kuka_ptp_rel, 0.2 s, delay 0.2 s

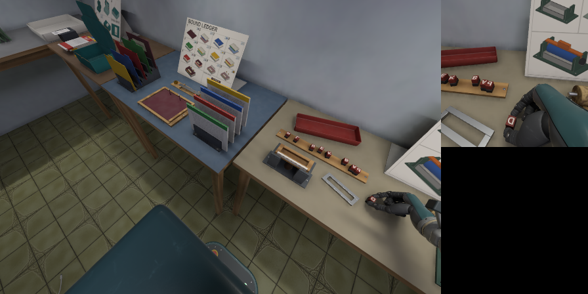R joints 67 69 -92 97 70 -18 59, 576 -245 23, 10 57 -82, 98 -18 0, 10, tips 15 29 125, 15 65 125, 7 44 74, -10 40 66, -22 39 60. Torso joints 680. Base. Camera 110 42 572, 46 38 -81, 63 -77 0

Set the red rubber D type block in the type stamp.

PTP_REL {A1 1.30, A2 0.91, A3 0.57, A4 1.36, A5 1.12, A6 -1.76, A7 -0.50}
GRIP(0.0)
SET_thumb({thumb_x 0.0, thumb_y 1.9, thumb_z -1.8})
SET_index({index_x 0.4, index_y -1.5, index_z -1.7})
